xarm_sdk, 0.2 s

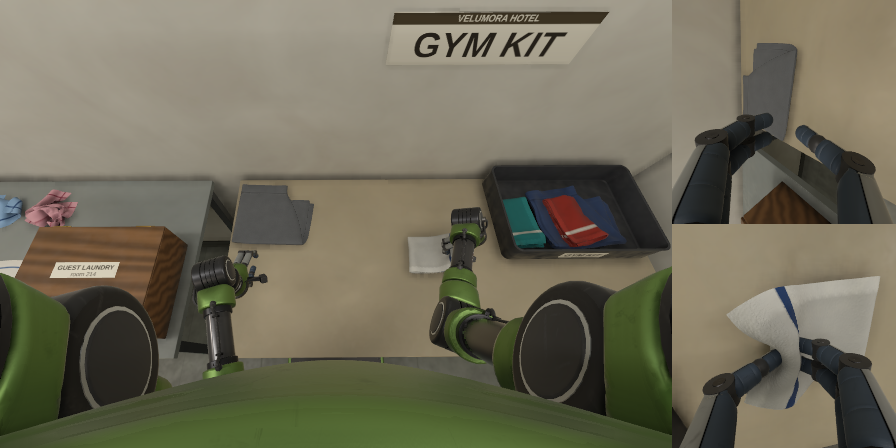R 458 -418 72, 1 12 -99, 4 99 12, 11, tips 0 -9 143, 12 19 146, -12 18 146. L 371 258 187, 67 -7 -74, -74 0 -67, 25, tips 0 21 145, 12 -20 147, -12 -20 146. Base. Head 0 64. Camera 94 -1 1028, 44 0 -90, 0 -100 0
right.set_servo_cartesian([457.5, -417.6, 71.9, 173.1, 0.3, 177.8])
right.set_gripper_position(72)
right.move_thumb(0.0, -9.4, 142.7)
right.move_index(11.5, 18.7, 146.1)
right.move_middle(-11.5, 18.0, 146.0)
left.set_servo_cartesian([371.0, 258.0, 186.6, -137.7, -3.2, -92.6])
left.set_gripper_position(166)
left.move_thumb(0.0, 21.5, 145.5)
left.move_index(11.5, -20.3, 146.7)
left.move_middle(-11.5, -20.1, 146.4)
base.move(0.0, 0.0, 0.0)
head.move(-0.1, 64.0)

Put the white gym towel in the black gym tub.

right.set_servo_cartesian([457.7, -410.3, 93.2, 169.6, 0.0, 174.8])
right.set_gripper_position(0)
right.move_thumb(0.0, 15.1, 128.1)
right.move_index(11.5, -5.1, 135.8)
right.move_middle(-11.5, -6.4, 134.9)
left.set_servo_cartesian([371.2, 257.8, 186.4, -137.7, -3.2, -92.6])
left.set_gripper_position(163)
left.move_thumb(0.0, 21.2, 145.4)
left.move_index(11.5, -20.6, 146.4)
left.move_middle(-11.5, -20.5, 146.2)
base.move(0.0, 0.3, 0.0)
